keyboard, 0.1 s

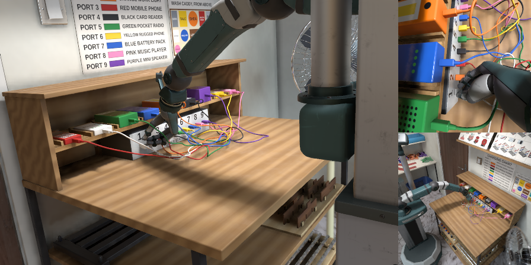R -179 276 1042, -83 54 11, 53 72 44, 3, tips 15 37 124, 24 57 125, 6 55 125. Base. Camera 1117, -2 25 97, 100 8 0

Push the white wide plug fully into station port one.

> d3 r2 s1 z4
